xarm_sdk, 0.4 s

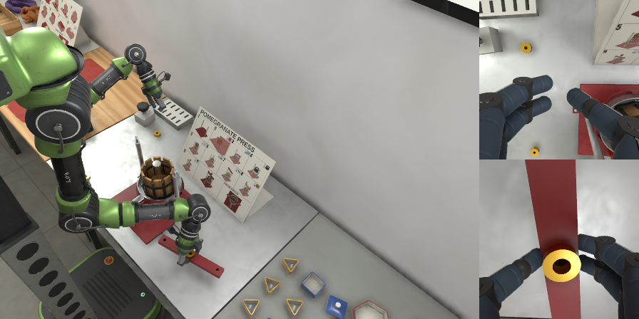R 254 -394 75, 7 1 -100, 98 19 7, 27, tips 0 -22 144, 12 23 146, -12 23 146. L 552 81 297, 18 6 -98, -16 -98 -9, 14, tips 0 16 145, 12 -15 147, -12 -14 146. Base. Camera -143 -861 1291, 53 39 -75, 65 -76 6
right.set_servo_cartesian([254.4, -393.8, 75.3, 176.0, 0.2, 101.1])
right.set_gripper_position(185)
right.move_thumb(0.0, -21.8, 144.4)
right.move_index(11.5, 22.8, 146.3)
right.move_middle(-11.5, 22.8, 146.4)
left.set_servo_cartesian([552.4, 81.1, 297.4, -174.7, -9.8, -10.2])
left.set_gripper_position(93)
left.move_thumb(0.0, 16.4, 145.1)
left.move_index(11.5, -14.7, 146.5)
left.move_middle(-11.5, -14.3, 146.0)
base.move(0.0, 0.0, 0.0)

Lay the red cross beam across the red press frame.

right.set_servo_cartesian([280.5, -339.5, 186.0, 176.5, 0.5, 141.6])
right.set_gripper_position(84)
right.move_thumb(0.0, 6.7, 130.7)
right.move_index(11.5, -2.2, 136.6)
right.move_middle(-11.5, -2.2, 136.8)
left.set_servo_cartesian([552.1, 81.7, 297.3, -174.7, -9.8, -10.2])
left.move_index(11.5, -14.8, 146.5)
left.move_middle(-11.5, -13.7, 146.0)
base.move(0.0, 0.2, 0.0)
